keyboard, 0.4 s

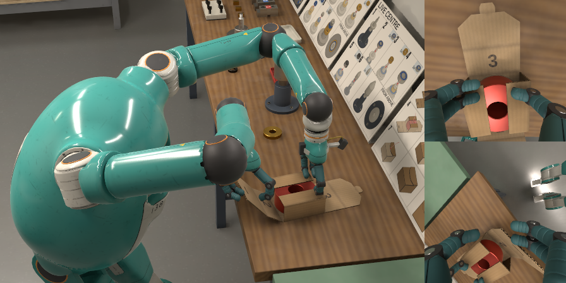R 73 1104 1331, 20 97 -16, -86 25 45, 46, tips 0 -32 130, 12 31 131, -12 32 130. L 241 1154 1447, 1 100 -3, 14 -3 -99, 46, tips 0 33 130, 12 -31 131, -12 -31 130. Base. Camera 1206, -1 57 82, 100 2 0

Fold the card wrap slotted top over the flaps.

R> d54 r29 w16 x2 L> thumb 0 -1 0
